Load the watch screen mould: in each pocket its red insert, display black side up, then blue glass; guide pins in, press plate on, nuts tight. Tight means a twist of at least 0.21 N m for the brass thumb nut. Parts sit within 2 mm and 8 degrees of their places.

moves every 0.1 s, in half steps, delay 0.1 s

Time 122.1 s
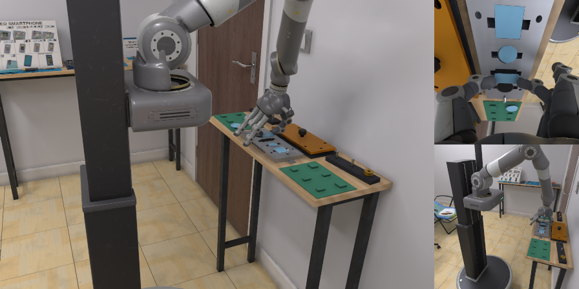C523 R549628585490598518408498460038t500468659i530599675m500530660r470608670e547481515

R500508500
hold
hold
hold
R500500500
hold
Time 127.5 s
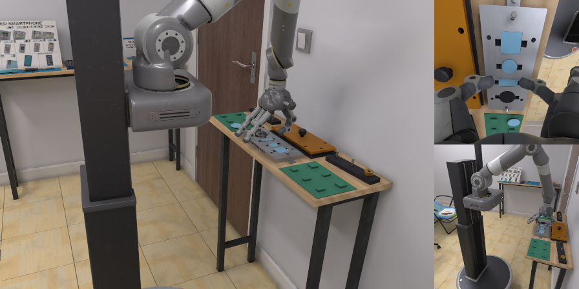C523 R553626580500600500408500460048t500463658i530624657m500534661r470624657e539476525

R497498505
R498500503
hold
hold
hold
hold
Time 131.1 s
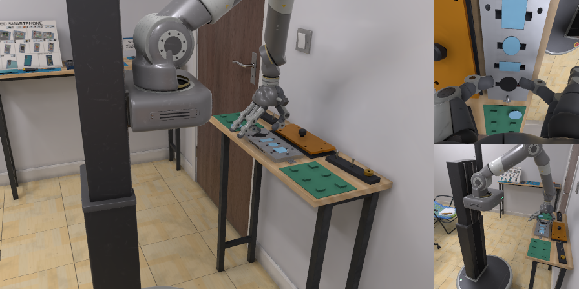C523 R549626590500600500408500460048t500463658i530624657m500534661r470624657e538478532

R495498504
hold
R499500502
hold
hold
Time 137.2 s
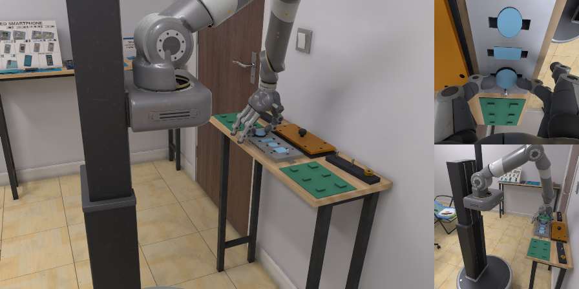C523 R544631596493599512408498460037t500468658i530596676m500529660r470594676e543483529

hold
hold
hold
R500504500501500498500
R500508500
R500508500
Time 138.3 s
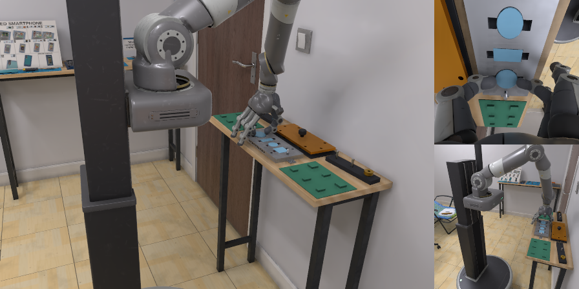C523 R545632596494599512408499460037t500468658i530596676m500529660r470594676e543484530

hold
hold
hold
Rt500503499m500496499
R500498500t500499500m500499500
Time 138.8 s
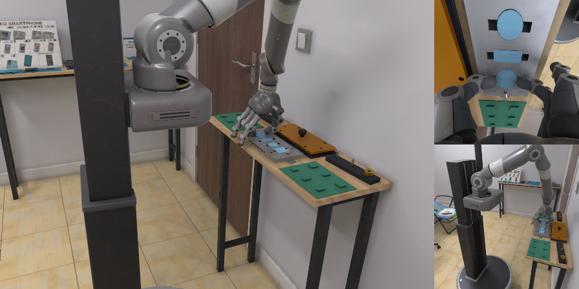C523 R545632595494599512408499460037t500468658i530596676m500529660r470594676e543484530

R500496500t500498500m500502500
R500492500t500497500m500503500
R500478500t500495500i500505497m500506500r500506498
R502462501498502499500i500516491r500515492
R504460500497510501500i500517490m500503500r500517491
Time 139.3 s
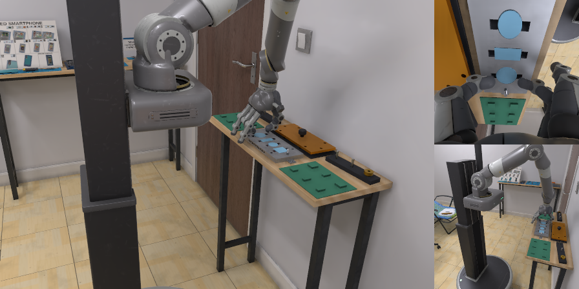C523 R545629596494599512408499460044t500465658i530598675m500533660r470598675e542482528

R503470502496522502500i500516490r500516490
R506480501495542504500i500514490r500514490
R504484500494558503500i500511491r500512491
R503484502492564502500i500508493r500509493
R505484503492564502500r500506495
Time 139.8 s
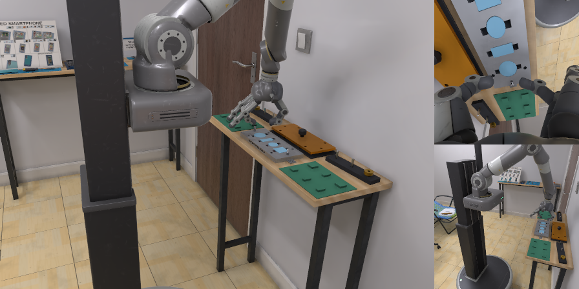C523 R546622596496599509400496496048t500463658i530621660m500534660r470620660e538476529

R505486503492564502500
R505488503494564503500i500501499
R503488502495564501500
R506486501493564500500
R506484501493564500500
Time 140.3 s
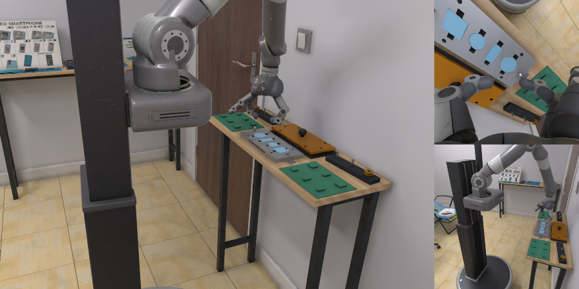C523 R548618596498600505417496556048t500463658i530624657m500534660r470624657e530472534

R506486501494560499500
R503490502497546498500
R503494502498532499500
R504496500497526501500
R503496499498522499500
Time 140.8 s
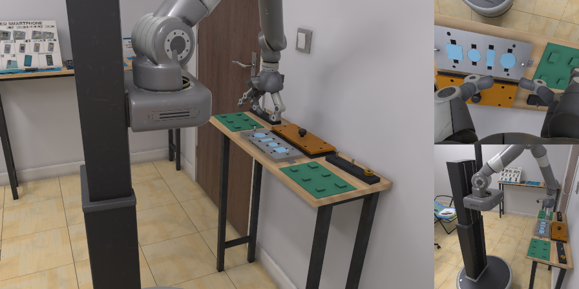C523 R549615597500600501451499587048t500463658i530624657m500534660r470624657e524469539

R500496500498514499500
R500496500498506499500
hold
R500500500
R500500500500500500500
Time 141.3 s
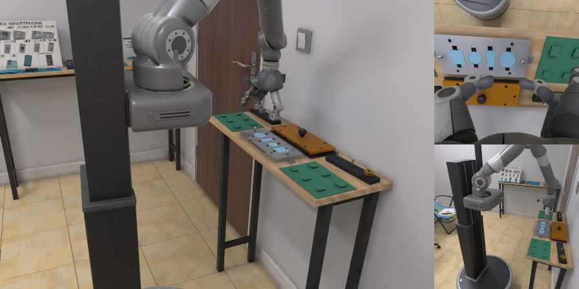C523 R549614597500600500460500592048t500463658i530624657m500534660r470624657e522469540

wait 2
Rt500498502m500502502
Rt500491511m500514512
Rt500467520m500535519
Rt500456517m500543516
Rt500457508m500536507
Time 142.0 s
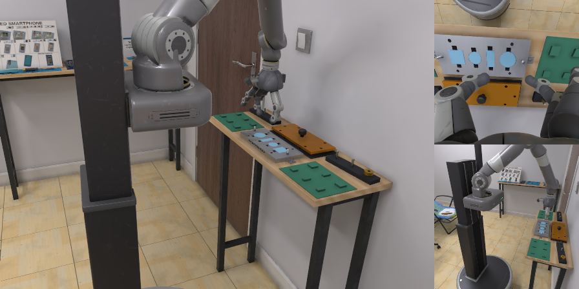C523 R549614597500600500460500592089t500446674i530624657m500558676r470624657e522469540

Rm500523500
Rt500484497m500512498
Rt500493498
hold
R502502508t500507500m500492500
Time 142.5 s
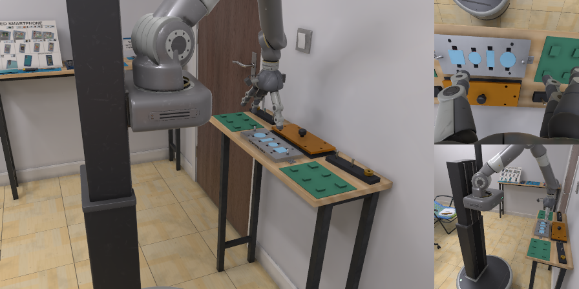C523 R549614597500600500460500592152t500408676i530624657m500590678r470624657e522469540

R507502525503500499500t500512500m500488500
R515506546506500497500t500511500m500488500
R524508567508500493500t500509499m500489499
R527510580508500493500t500507500m500489500
R526510587508500493500t500507500m500489500
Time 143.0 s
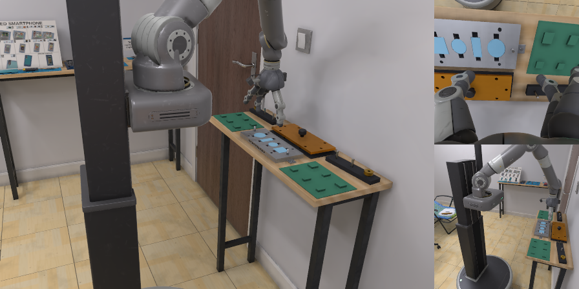C523 R553616609503600504460497592129t500421676i530624657m500574678r470624657e523473544

R528510588511500493500t500507500m500488500
R528510588511500493500t500507499m500488500
R527510585511500493500t500507499m500488500
R526508579511500493500t500508499m500488500
R520506562508500493500t500509500m500488500
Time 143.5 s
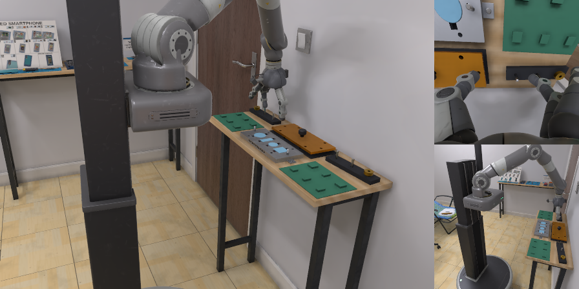C523 R561619633509599513460492591102t500431676i530624657m500556678r470624657e524485555

R511504537t500509500m500488500
R506500517504500498500t500510500m500488500
R504500509t500510500m500488500
Rt500510500m500488500
R501500503t500510500m500488500
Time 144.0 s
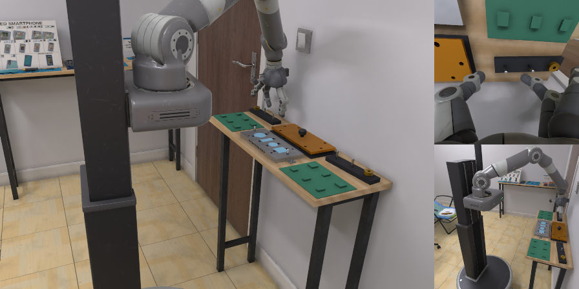C523 R564620641511598516460490591072t500443676i530624657m500539678r470624657e524491559

Rt500512500m500488500
Rt500512500m500488500
Rt500512500m500495500
Rt500512500m500495500
Rt500512500
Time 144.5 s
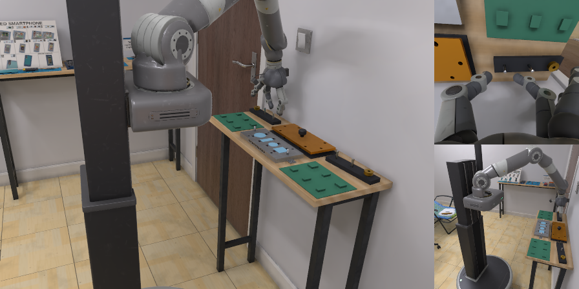C523 R564620642511598516460490591042t500459676i530624657m500524678r470624657e524491559

Rt500512500
Rt500512500
Rt500506498i500498502m500489496r500498502
Rt500503500i500501500m500499500r500501500
R501508498t500505500m500499500
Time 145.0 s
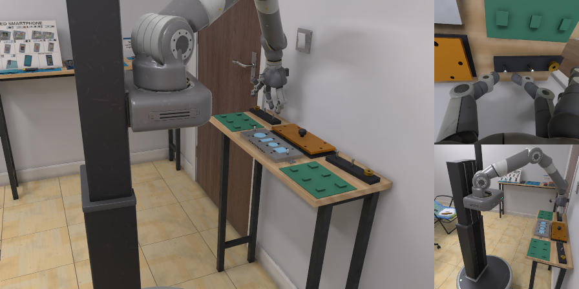C523 R564620641511598516460490591021t500473675i530624657m500517677r470624657e524491559

R499520497t500503501
R498528499t500504501
R498526499t500504499i500499501m500492498r500499501
R500518500t500508497i500495504m500486495r500495504
R500506500t500501500i500501499m500502501r500502498
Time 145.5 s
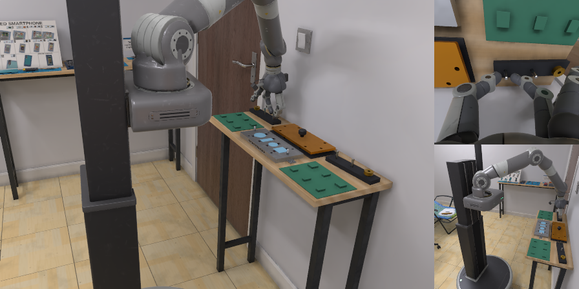C523 R564625641511598516460490591015t500478676i530623658m500516677r470623659e524494560

Rr500503497
Rm500510503r500504496
Rm500504501
hold
hold
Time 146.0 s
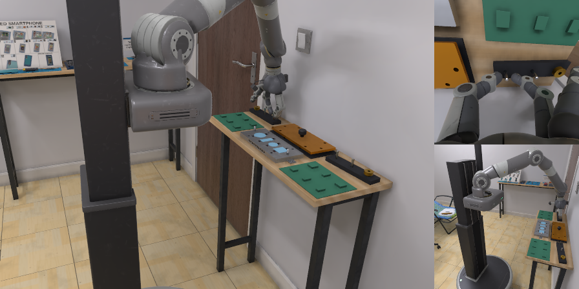C523 R564626641512598516460490591018t500479676i530624657m500520678r470624657e524495561

hold
Rt500501500m500499500
Rt500505500m500495500
hold
Rt500505500m500495500
